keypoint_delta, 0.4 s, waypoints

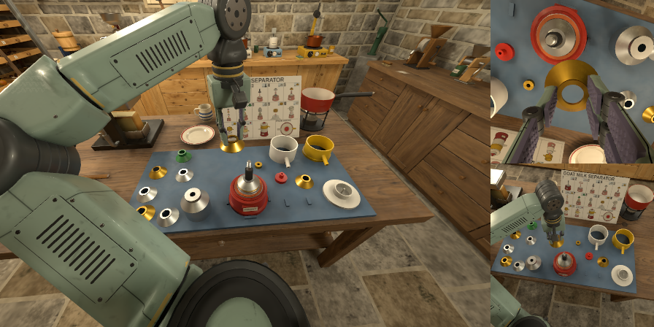R -36 260 373, -1 100 1, -94 0 -35, 33. Base. Head -5 45. Camera 529, 0 71 71, 100 0 0

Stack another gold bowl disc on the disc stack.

R547512461469500487531500510 B500500500
